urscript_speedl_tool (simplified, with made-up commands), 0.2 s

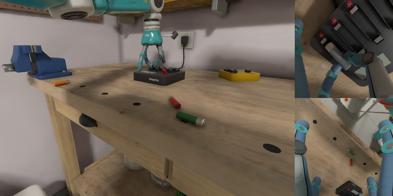R 121 -145 82, 0 100 0, -76 0 65, 126, tips 0 -73 123, 72 0 123, 0 72 123, -72 0 123. L 22 75 610, 4 100 5, 78 0 -63, 10, tips 0 11 123, 80 0 120, 0 -13 122, -79 0 120. Head 41 20. Camera 1007, 0 34 94, 100 0 0

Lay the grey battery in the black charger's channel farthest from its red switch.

right: speedl(in_tool([0.000, 0.000, 0.000, 0.00, 0.00, 0.00]), a=5)
right: rq_move(0)
right: set_thumb([0.000, 0.000, 0.000])
right: set_index([0.000, 0.000, 0.000])
right: set_middle([0.000, 0.000, 0.000])
right: set_ring([0.000, 0.000, 0.000])
left: speedl(in_tool([0.008, -0.001, 0.012, 0.00, 0.00, 0.00]), a=5)
left: rq_move(255)
left: set_thumb([0.000, 0.000, 0.000])
left: set_index([0.000, 0.000, 0.000])
left: set_middle([0.000, 0.000, 0.000])
left: set_ring([0.000, 0.000, 0.000])
set_head([0.00, 0.00])
